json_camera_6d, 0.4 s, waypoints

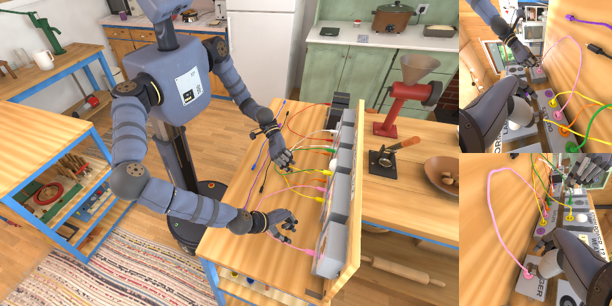R 202 270 774, 66 71 22, 50 -64 58, 15, tips 15 26 124, 16 68 126, 6 44 74, -10 40 66, -21 39 60. L 239 49 905, 75 64 15, 39 -62 68, 17, tips 15 -25 124, 15 -69 125, 6 -44 74, -10 -40 66, -22 -39 59. Base. Camera 1691, -7 -71 -70
{"right": {"position": [0.202, 0.270, 0.774], "rotation": [-0.557, 0.279, 0.782, 0.498, -0.642, 0.584], "gripper": 0.015, "thumb": [0.015, 0.026, 0.124], "index": [0.016, 0.068, 0.126], "middle": [0.006, 0.044, 0.074], "ring": [-0.010, 0.040, 0.066], "little": [-0.021, 0.039, 0.060]}, "left": {"position": [0.239, 0.049, 0.905], "rotation": [-0.529, 0.457, 0.715, 0.390, -0.618, 0.683], "gripper": 0.017, "thumb": [0.015, -0.025, 0.124], "index": [0.015, -0.069, 0.125], "middle": [0.006, -0.044, 0.074], "ring": [-0.010, -0.040, 0.066], "little": [-0.022, -0.039, 0.059]}, "base": [0.000, 0.000, 0.000]}

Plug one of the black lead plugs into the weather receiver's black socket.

{"right": {"position": [0.185, 0.209, 0.796], "rotation": [-0.414, 0.108, 0.904, 0.744, -0.532, 0.404], "gripper": 0.015, "thumb": [0.015, 0.026, 0.124], "index": [0.016, 0.068, 0.126], "middle": [0.006, 0.044, 0.073], "ring": [-0.010, 0.040, 0.066], "little": [-0.021, 0.039, 0.060]}, "left": {"position": [0.250, -0.059, 1.002], "rotation": [-0.621, 0.617, 0.485, -0.011, -0.625, 0.781], "gripper": 0.017, "thumb": [0.015, -0.025, 0.124], "index": [0.015, -0.069, 0.125], "middle": [0.006, -0.044, 0.074], "ring": [-0.010, -0.040, 0.066], "little": [-0.021, -0.039, 0.058]}, "base": [0.000, 0.000, 0.000]}
